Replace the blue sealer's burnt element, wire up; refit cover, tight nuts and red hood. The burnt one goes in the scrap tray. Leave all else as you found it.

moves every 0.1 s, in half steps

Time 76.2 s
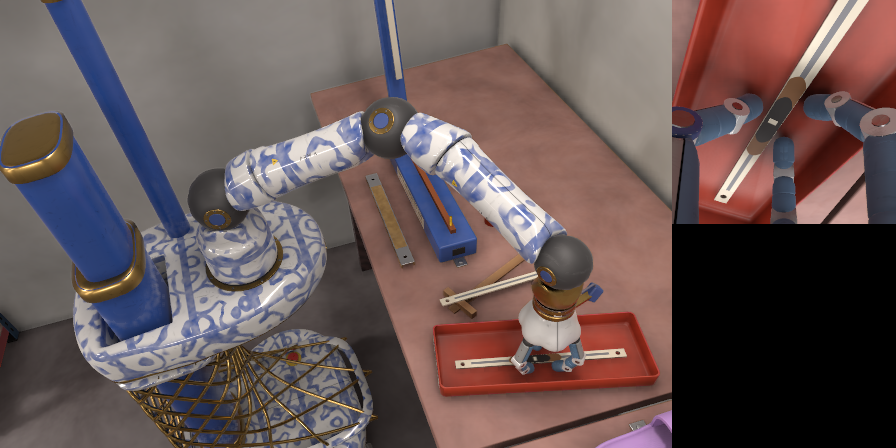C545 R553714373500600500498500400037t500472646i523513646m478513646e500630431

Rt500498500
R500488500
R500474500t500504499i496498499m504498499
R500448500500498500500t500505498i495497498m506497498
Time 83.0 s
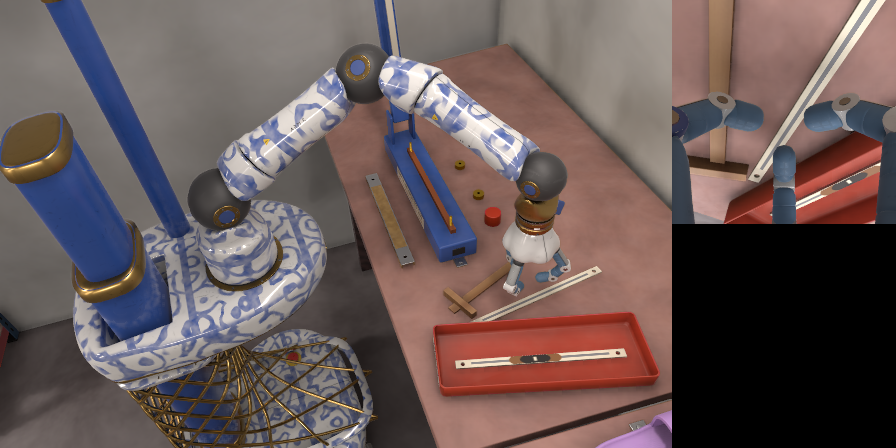C545 R555708409500600500532500405033t500475633i521512632m479512633e492619455

R521500485500494500500
R520500483
R517500486500496500500
R516500488501496499500
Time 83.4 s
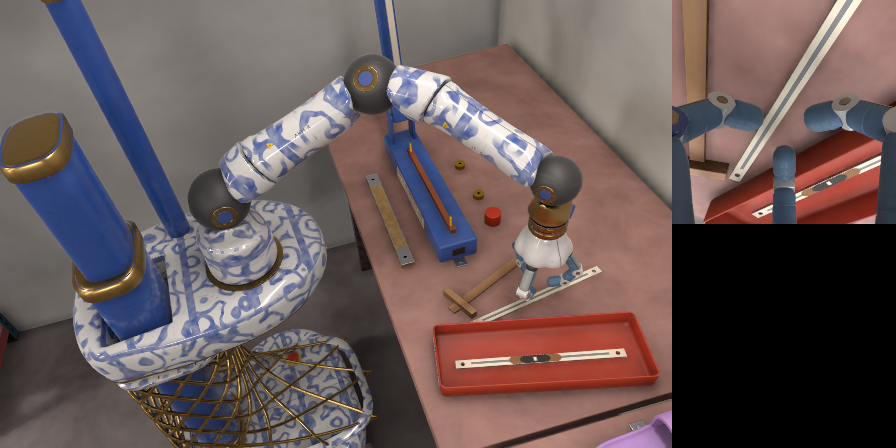C545 R559708406500600500535500406033t500475633i521512632m479512633e495621451

R510500493
R504498496499498499500
R500498500
R500500500500500500500
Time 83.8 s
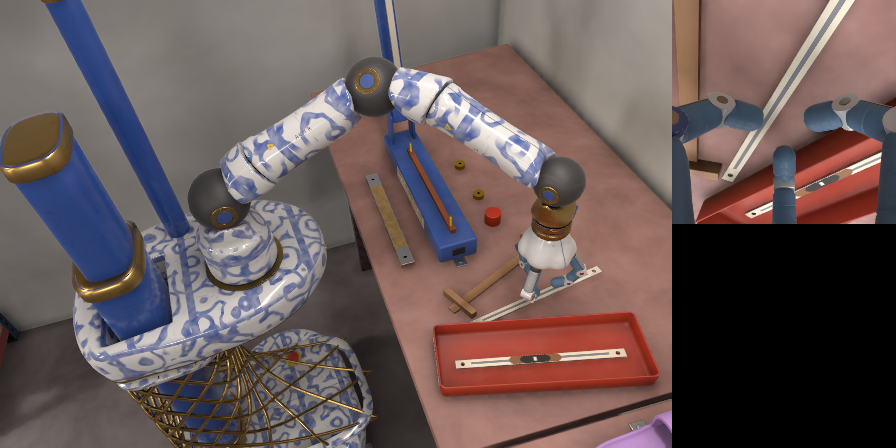C545 R560708406500600500536499407033t500475633i521512632m479512633e496622450

R500500500
hold
R500502500
R501510501
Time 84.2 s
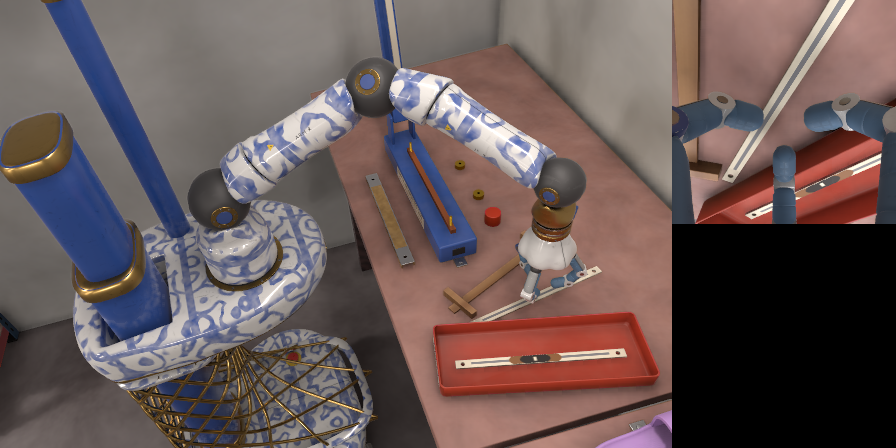C545 R560708406500600500536500407033t500475633i521512632m479512633e496622450

R503522503
R504534504
R506540503
R504536501e510524504
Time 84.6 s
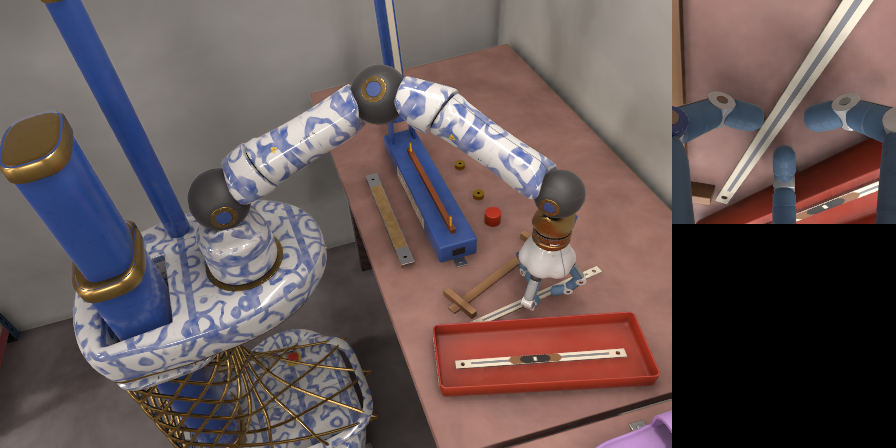C545 R561716406500600500536500407033t500475633i521512632m479512633e497626450

R501526501
R500512500
R500504500
hold
hold
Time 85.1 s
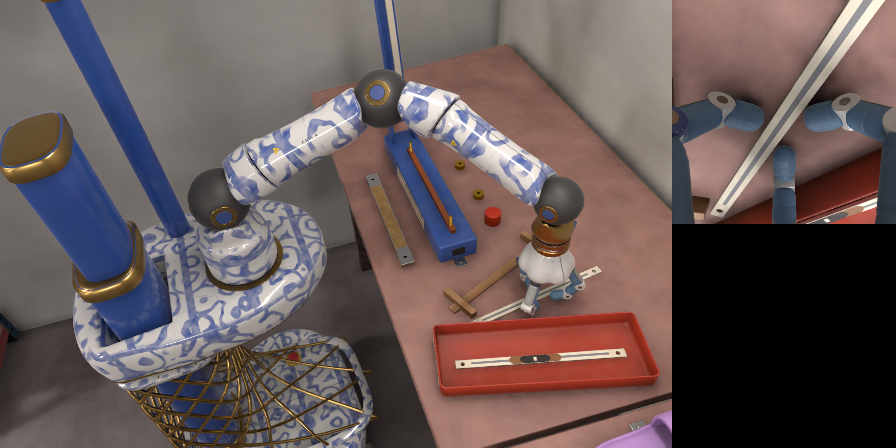C545 R561718406500600500536500407033t500475633i521512632m479512633e498628450

hold
R500500500
R500504500
R500506500
R500506500
R500506500m499500500
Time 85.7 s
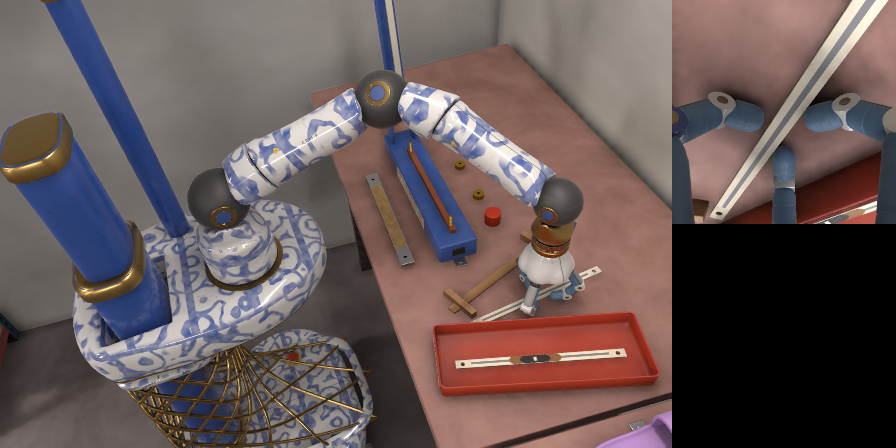C545 R561719406500600500536500407033t500475632i521512632m479512632e498628450

R500500500
Ri500500501m499500501
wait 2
R500500500
hold
Rt500505500i496498500m504498500
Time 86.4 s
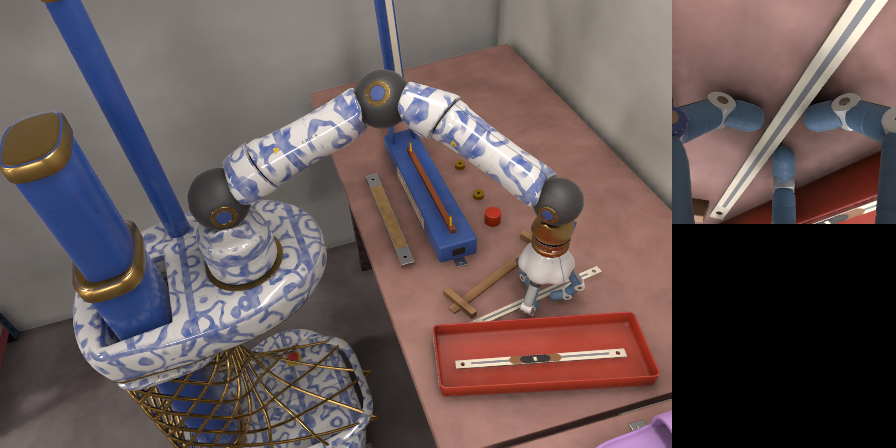C545 R561719406500600500536500407033t500475632i521512633m479512632e498628450

hold
Ri496497500m504498500
Rt500503500i496497500m504498500
Rt500503500i496498500m504498500
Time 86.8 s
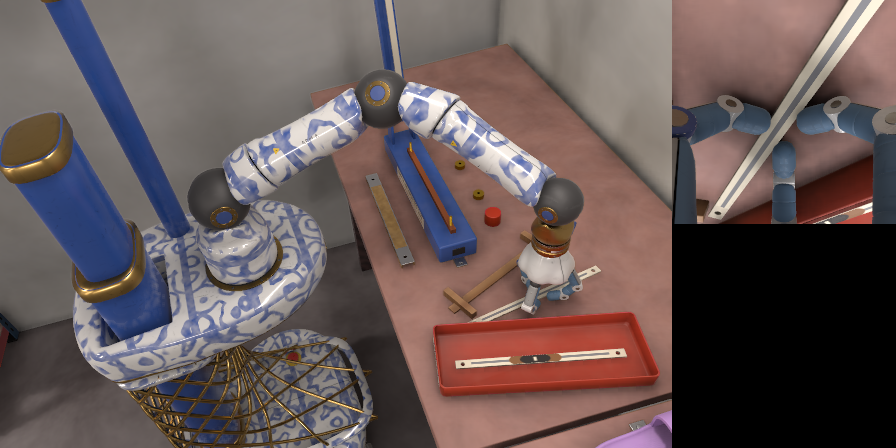C545 R561719406500600500536500407022t500481632i516509633m484509632e498628450

Rt500503500i496498500m504498500
Rt500498500i501500500m504497500
R500502500t500498500i501500500m504497500
Rm504497500
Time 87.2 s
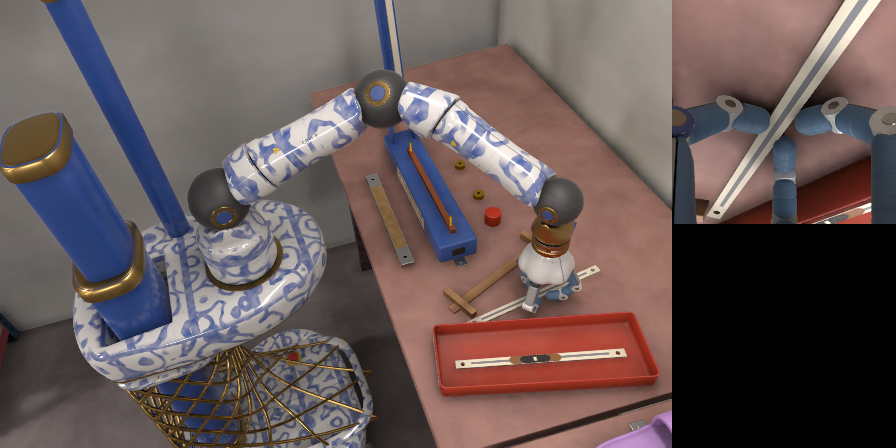C545 R561719406500600500536500407019t500480633i515509633m488508633e498628450

Rm504497500
Rt500502499i498499499m501499499
Rt500505498i495497497m503498497
hold
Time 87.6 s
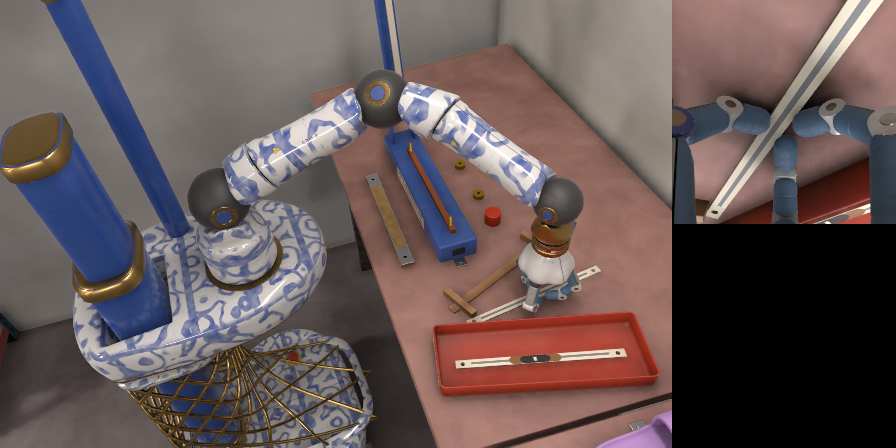C545 R561719406500600500536500407016t500481632i513508632m490508632e498628450

Rm503496497
hold
hold
R500492500
R500484500
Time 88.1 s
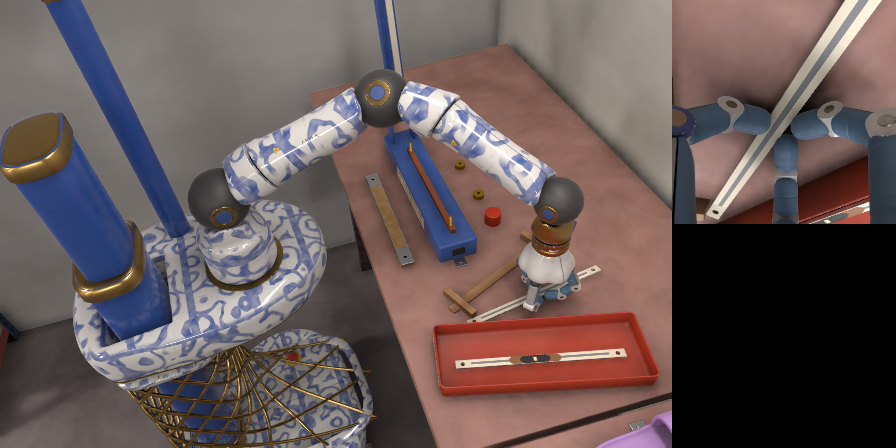C545 R561718406500600500536500407014t500481633i511508631m491508632e498628450

R500480500
R500480500
R500482500
R500482500
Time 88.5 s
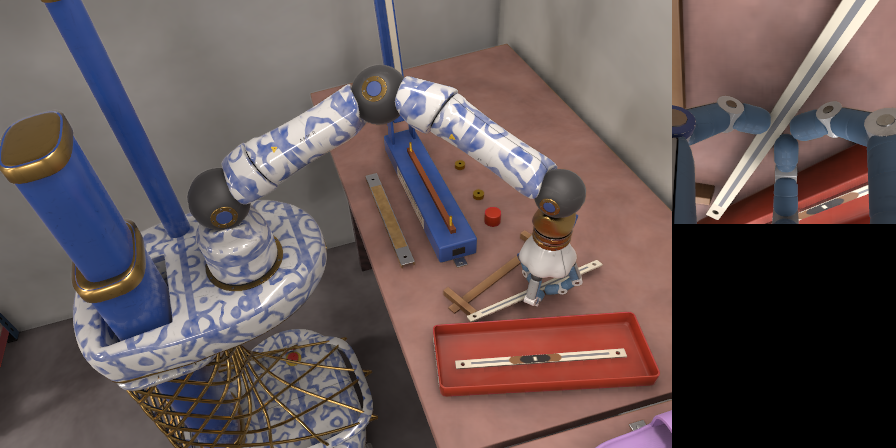C545 R561714406500600500536500407014t500481633i511507630m491507631e497626450

hold
R500496500
hold
hold
R500484500
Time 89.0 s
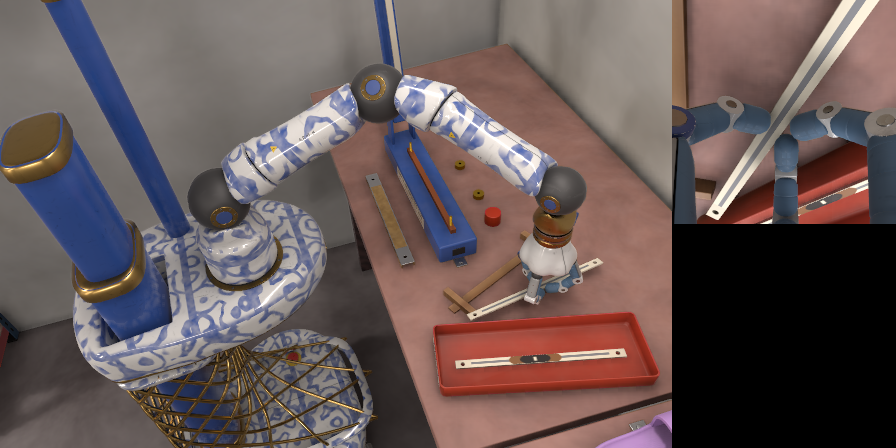C545 R561713406500600500536500407014t500481633i511507630m491507631e497625450

R500466500500498500500
R500444500501490501500
R499430501500482503500
R496422507501474504500
